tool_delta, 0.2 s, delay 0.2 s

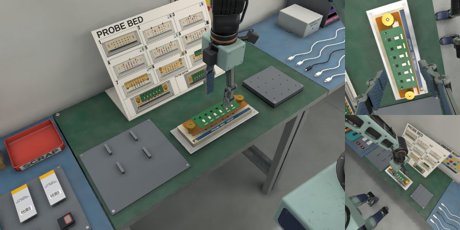R 104 554 602, 0 100 1, 57 0 -82, 64. Base. Camera 690, -4 72 69, 100 5 0

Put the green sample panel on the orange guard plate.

R500546449500500500500 B500500500
